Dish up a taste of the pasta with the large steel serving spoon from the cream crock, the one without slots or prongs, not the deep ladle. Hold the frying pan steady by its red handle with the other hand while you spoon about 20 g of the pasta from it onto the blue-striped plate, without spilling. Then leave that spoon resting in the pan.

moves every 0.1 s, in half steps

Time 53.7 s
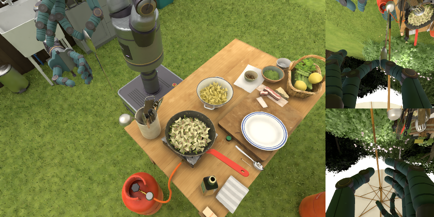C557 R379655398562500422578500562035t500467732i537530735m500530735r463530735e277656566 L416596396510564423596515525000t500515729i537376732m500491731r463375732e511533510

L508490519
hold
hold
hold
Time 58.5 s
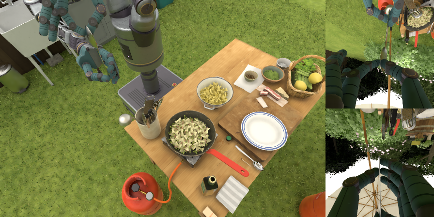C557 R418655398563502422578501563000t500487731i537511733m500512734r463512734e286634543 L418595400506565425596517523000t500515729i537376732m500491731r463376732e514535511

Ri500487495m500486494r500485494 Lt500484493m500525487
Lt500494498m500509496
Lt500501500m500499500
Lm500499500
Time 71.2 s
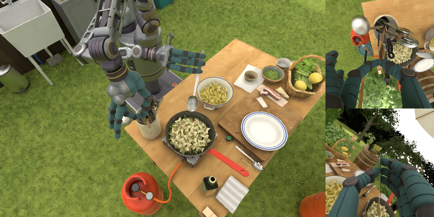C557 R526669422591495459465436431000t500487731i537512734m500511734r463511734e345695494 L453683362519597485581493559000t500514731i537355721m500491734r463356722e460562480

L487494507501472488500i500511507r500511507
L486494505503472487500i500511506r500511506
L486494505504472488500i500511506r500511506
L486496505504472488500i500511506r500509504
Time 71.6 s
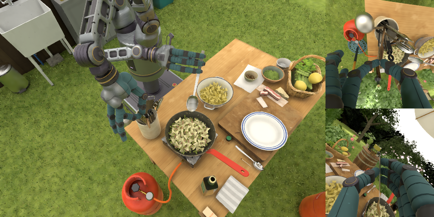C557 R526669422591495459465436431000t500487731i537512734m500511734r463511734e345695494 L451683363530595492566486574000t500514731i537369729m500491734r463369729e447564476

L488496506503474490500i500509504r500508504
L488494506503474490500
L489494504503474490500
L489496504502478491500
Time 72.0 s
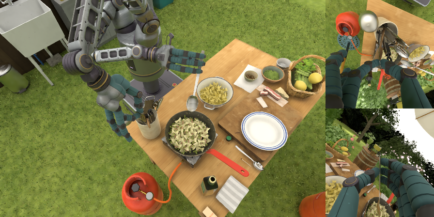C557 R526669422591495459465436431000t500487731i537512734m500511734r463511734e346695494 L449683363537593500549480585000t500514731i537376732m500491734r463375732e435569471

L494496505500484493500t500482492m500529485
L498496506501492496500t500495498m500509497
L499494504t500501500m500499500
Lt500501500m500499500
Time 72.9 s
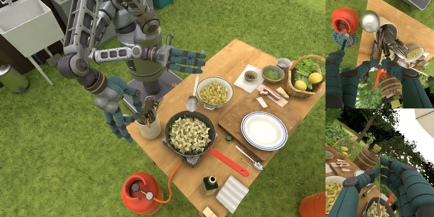C557 R526669422591495459465436431000t500486731i537512734m500511734r463511734e345695494 L448683364540592503544479587012t500522731i537365727m500482734r463365727e430571468

Lt500503500i500477485m500496500r500479486
L500494503i500483487r500481486
L496484502i500489491r500485489
L490470503i500493494r500491493
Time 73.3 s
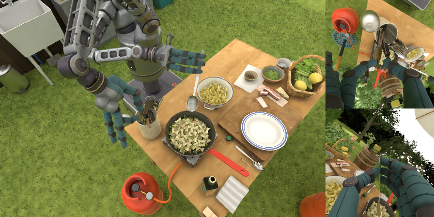C557 R526669422591495459465436431000t500486731i537512734m500511734r463511734e345695494 L448682364540592503544479587020t500526731i537341711m500477734r463342712e430571468

L485454503
L482440504r500499499
L482426504
L483420502
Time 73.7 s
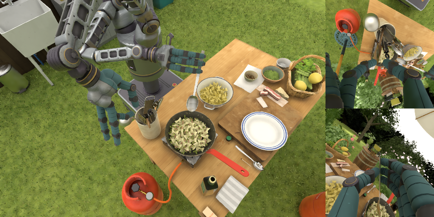C557 R526669422591495459465436431000t500486731i537512734m500511734r463511734e345695494 L444671363540592502544479587020t500525731i537336707m500477734r463337708e431570470

L488428503r500498498
L490446503
L495470504r500497497
hold
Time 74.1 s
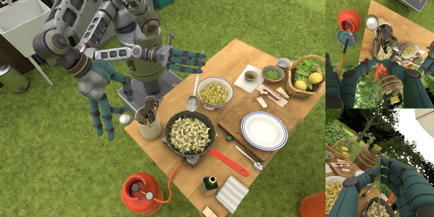C557 R526669422591495459465436431000t500486731i537512734m500511734r463511734e346695494 L442660363539592502544479587020t500525731i537336707m500477734r463338709e432569471

hold
Lr500496496
hold
hold
L500496503
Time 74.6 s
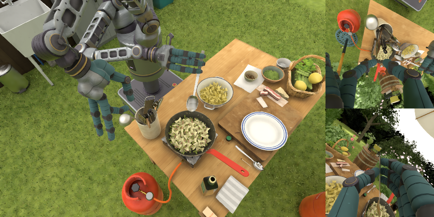C557 R526669422591495459465436431000t500486731i537512734m500511734r463511734e345695494 L442660363540592503544479587020t500525731i537336707m500477734r463339710e431569471

Lr500495495
hold
hold
Lt500501501m500499501r500495496
Lt500516506i500508506m500484505r500502502
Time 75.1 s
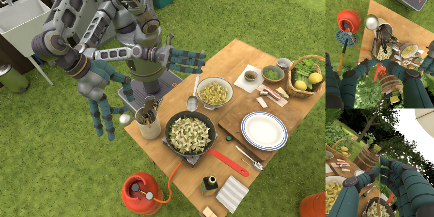C557 R526669422591495459465436431000t500486731i537512734m500511734r463511734e345695494 L442660363540592503544478587020t500526732i537336707m500477734r463338709e431569470

Lt500548510i500521516m500461507r500519514
Lt500572505i500537523m500432505r500534522
Lt500576495i500538520m500438499r500539521
Lt500552491i500526512m500456495r500527512
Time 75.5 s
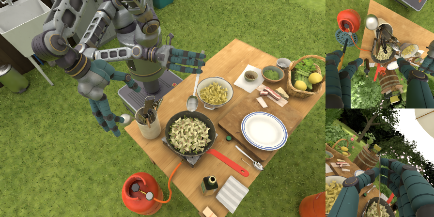C557 R526669422591495459465436431000t500486731i537512734m500511734r463511734e345695494 L442660363540592503544478587150t500591740i537372730m500413742r463369729e431569470

Lt500528492m500470493
Lt500512496
Lt500506498m500490497
hold
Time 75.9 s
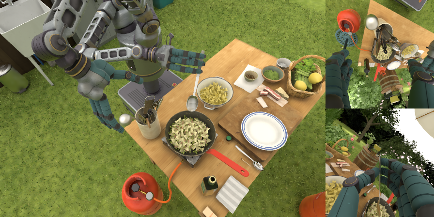C557 R526669422591495459465436431000t500486731i537512734m500511734r463511734e345695494 L442660363540592503544478587202t500618733i537382734m500385736r463383734e431569470

Lt500501499
Le504506488
Le517506485
L503496502e526506482
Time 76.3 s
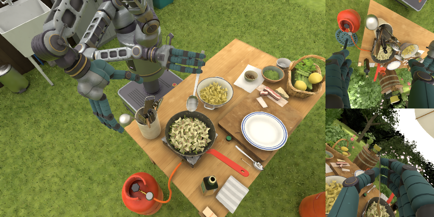C557 R526669422591495459465436431000t500486731i537512734m500511734r463511734e346695494 L442660363540592503544478587202t500619732i537382734m500384735r463383734e433569470

Le529504482
Le529504482
L499496504e528504484
Le526506482
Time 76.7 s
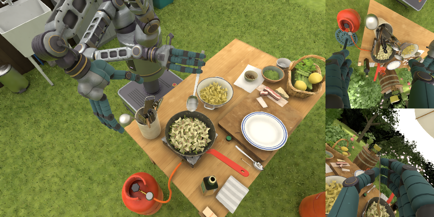C557 R526669422591495459465436431000t500486731i537512734m500511734r463511734e345695494 L442660363540591503544478587202t500620732i537383734m500384735r463383734e440569468

Le525506484
Le523508483
Le523508483
Le521508483
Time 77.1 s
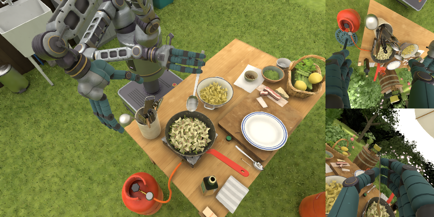C557 R526669422591495459465436431000t500486731i537512734m500511734r463511734e345695494 L442660363540591502544478587202t500620732i537383734m500384735r463383734e446570466

Le521510483
Le519510482
L502496504499498502500t500497500i500503500m500502499r500503500e519510485
L522498501496492502500t500492500i500509500m500508499r500509500e520504493
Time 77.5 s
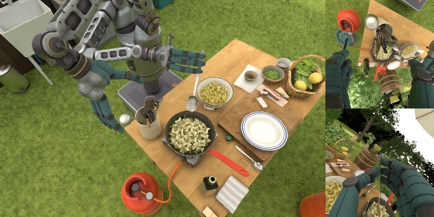C557 R526669422591495459465436431000t500486731i537512734m500511734r463511734e345696494 L442660363540592502543479588202t500619732i537384734m500384735r463384734e451570464

L546504503492486501500t500488500i500513500m500511500r500513500
L577508499486478502500t500489500i500512500m500512500r500512500
L595510498482470501500t500492500i500512500m500512500r500512500
L606510496479466501500t500494500i500512500m500512500r500512500
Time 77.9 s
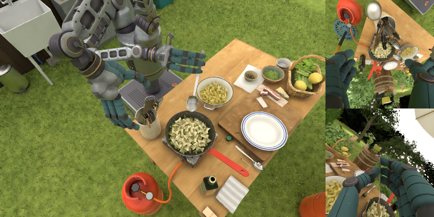C557 R526669422591495459465436431000t500486731i537512734m500511734r463511734e345695494 L456663362540592500529487595177t500605732i537400735m500400735r463400735e458568467

L606512496479466501500t500494500i500512500m500512500r500512500
L605512498480468500500t500493500i500512500m500512500r500512500
L605512498480468500500t500492499i500512500m500512500r500512500
L604512497478468499500t500491499i500512500m500512500r500512500
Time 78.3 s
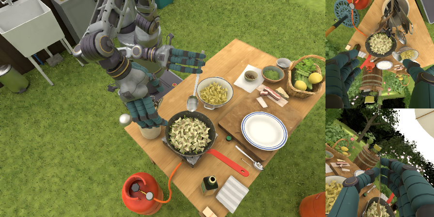C557 R526669422591495459465436431000t500486731i537512734m500511734r463511734e345695494 L478666360540592497505501600154t500598732i537415734m500415735r463416734e466566471

L606512496477468500500t500490499i500512500m500512500r500512500
L604512497477468500500t500490500i500512500m500512500r500512500
L606510496477468500500t500489500i500505500m500505500r500505500
L604512497480468500500t500489500i500505500m500505500r500505500
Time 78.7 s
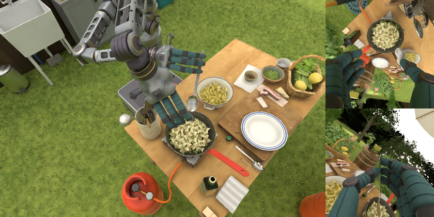C557 R527669422591495459465436431000t500486731i537512734m500511734r463511734e345695494 L500670358541591493481516597130t500586732i537429734m500428735r463429734e472566474

L605512498480468500500t500488500i500504500m500504500
L604512497477468500500t500488500r500503500
L605512495477468500500t500495500i500504500m500504500r500504500
L604514497477468500500t500501500i500501500m500501500r500501500
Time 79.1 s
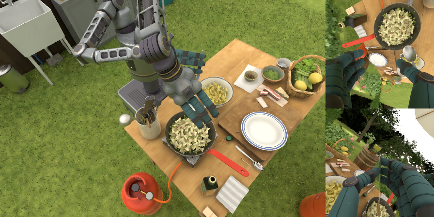C557 R526669422591495459465436431000t500486731i537512734m500511734r463511734e345695494 L522673357542590491458529586113t500574732i537432734m500432735r463432734e475566474

L602518495476468502500t500497500
L601526497476470502500t500492500i500503500m500503500r500503500
L598534497476470502500t500498500i500499500m500499500r500499500
L596540496475470503500t500499500r500499500
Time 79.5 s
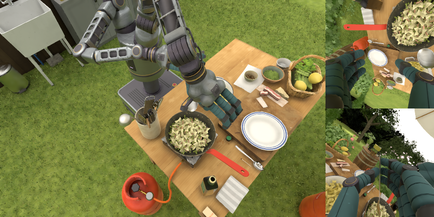C557 R526669422591495459465436431000t500486731i537512734m500511734r463511734e345695494 L543680355543589487439539569108t500570732i537434734m500434735r463434734e477569470

L594544496475470503500
L594544496476470504500
L594544496476470504500
L595546498475468503500
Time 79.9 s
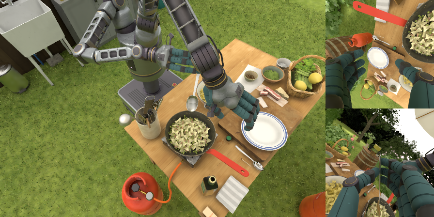C557 R526669422591495459465436431000t500486731i537512734m500511734r463511734e345695494 L562690354543589484424545546110t500571732i537433734m500432735r463433734e479574463

L594546496475468503500
L592546495475470503500
L594544496476470504500
L594546496476470504500
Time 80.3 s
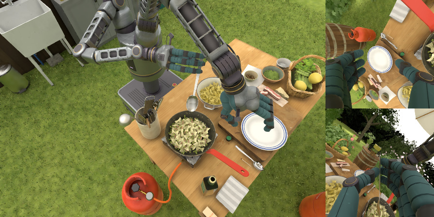C557 R526669422591495459465436431000t500486731i537512734m500511734r463511734e345695494 L582700352544588480414547519110t500571732i537432734m500432735r463432734e484582455

L594546496475470506500
L594548496474470505500
L594546496474472505500
L592546495475472506500
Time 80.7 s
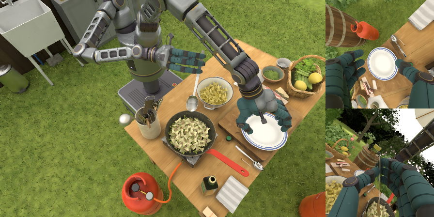C557 R526669422591495459465436431000t500486731i537512734m500511734r463511734e345695494 L601710351544587476410543491110t500571732i537432734m500432735r463432734e492592447

L595546495475470506500
L593548494474470508500
L592548495475472506500
L594546496474472505500
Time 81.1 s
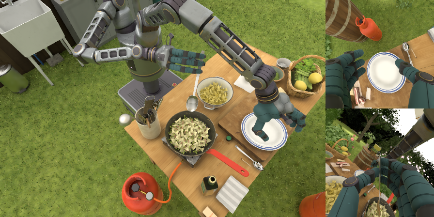C557 R526669422591495459465436431000t500486731i537512734m500511734r463511734e345695494 L621721349544586473413534465110t500571732i537432734m500432735r463432734e504605442

L592548495474470505500
L592548495474470508500
L589548493475472506500e578586500
L578540494476476504500e573572511
